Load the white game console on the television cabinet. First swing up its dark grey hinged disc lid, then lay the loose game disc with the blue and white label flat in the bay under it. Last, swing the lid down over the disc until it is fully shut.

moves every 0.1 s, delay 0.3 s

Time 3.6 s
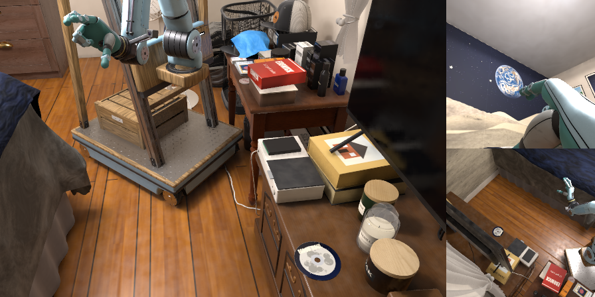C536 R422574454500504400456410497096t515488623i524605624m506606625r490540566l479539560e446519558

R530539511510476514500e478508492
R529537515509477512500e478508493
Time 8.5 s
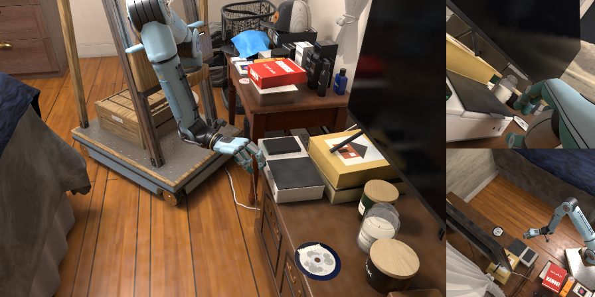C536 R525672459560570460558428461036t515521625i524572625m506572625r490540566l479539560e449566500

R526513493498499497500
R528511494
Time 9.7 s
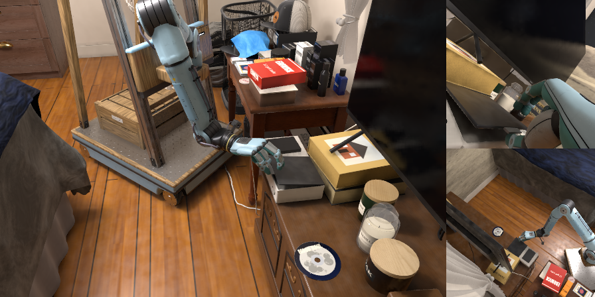C536 R539668457563568462558426465036t515521625i524572625m506572625r490540566l479539560e456566499

R538453505505491510500t500501499
R540458505504492509500
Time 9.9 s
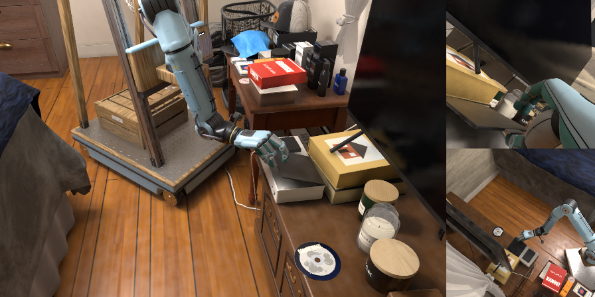C536 R542661457562570466562429466036t515521625i524572625m506572625r490540566l479539560e458559504

R540465506503493507500
R537472506501494504500t500501500
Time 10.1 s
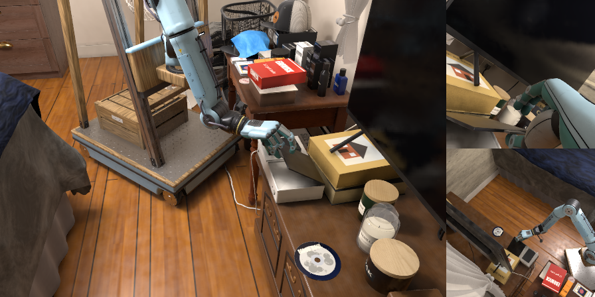C536 R547653458560574471567433467036t515521625i524572625m506572625r490540566l479539560e460551510

R534478506500494502500
R530483505500495501500
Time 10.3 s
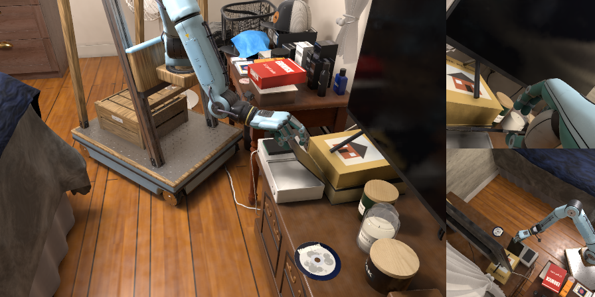C536 R553647459557578476572438469036t515521624i524572625m506572625r490540566l479539560e463546514

R521489504t501501500
hold
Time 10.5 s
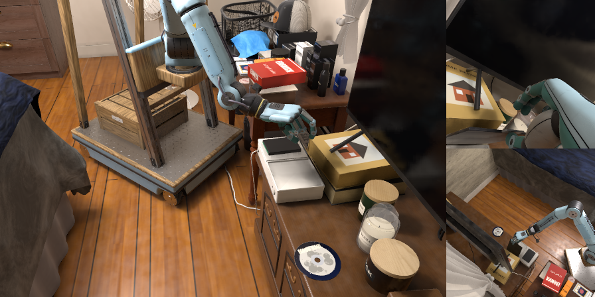C536 R559642460555580479575441471036t515521624i524572625m506572625r490540566l479539560e465543517

Rt501501500
hold
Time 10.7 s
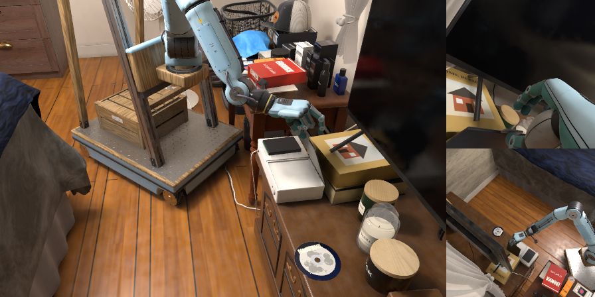C536 R564639461556581480576441473036t515521624i524572625m506572625r490540566l479539560e467543518

hold
hold
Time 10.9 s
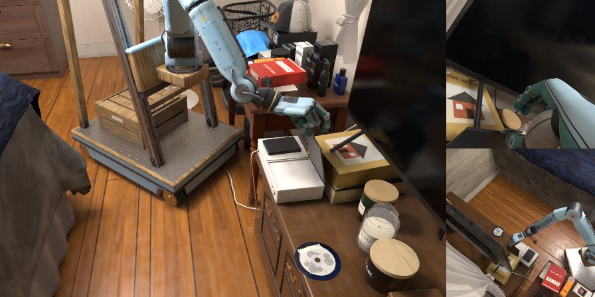C536 R567638461555581481577442474036t515521624i524572625m506572625r490540566l479539560e468543518

R485497496
R470496490e479499499
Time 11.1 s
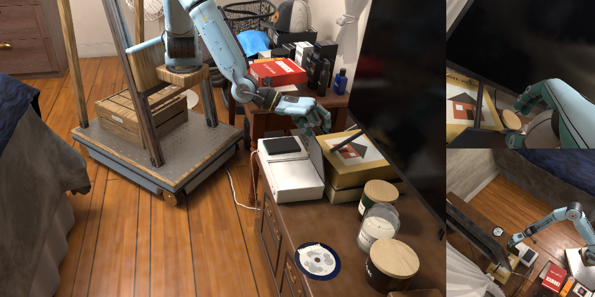C536 R567638461555581481577441474036t515522624i524572625m506572625r490540566l479539560e468543518

R456497479500501500500
R454502469500502500500t500499500
